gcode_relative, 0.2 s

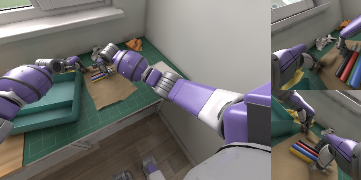R 642 -26 17, -2 9 -100, 98 21 0, 57, tips 15 10 124, 21 82 125, 4 82 125, -13 83 121. L 715 88 27, 14 -23 -96, -93 30 -21, 0, tips 20 -42 126, 22 -54 127, 6 -41 122, -13 -47 122. Base. Head -23 56. Camera 152 -28 500, 51 -22 -83, -40 -92 0

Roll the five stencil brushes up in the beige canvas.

T1 G91 G1 X0.0 Y0.0 Z0.0 A0.0 B0.0 C0.0 S42.3
T1 M100 (middle) 0.0 1.7 0.5
